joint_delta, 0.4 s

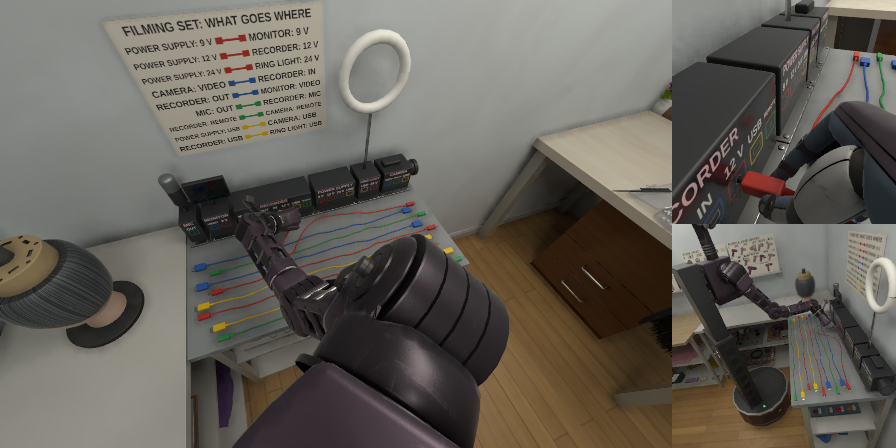R joints 25 4 24 62 -59 -71 133, 488 -450 56, 46 -44 -77, -66 -75 3, 2, tips 12 28 104, 13 48 105, 6 37 54, -8 34 49, -18 34 44. Torso joints 733. Base. Head -59 52. Camera 88 -66 697, 31 -53 -79, -86 -51 0

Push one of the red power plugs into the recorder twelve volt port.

R515509499471498508510498t505527488i506473486m500501499r500501499l500501499 B500500500
